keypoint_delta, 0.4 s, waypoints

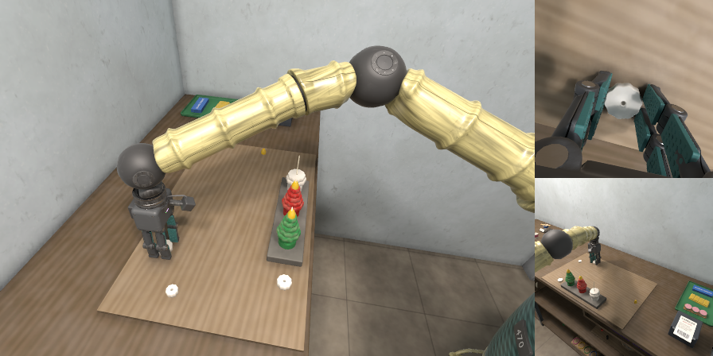R -218 576 438, 0 100 0, -12 0 -99, 39. Camera 607, 3 64 77, 100 -5 0

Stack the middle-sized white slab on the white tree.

R501498500497500492499500508
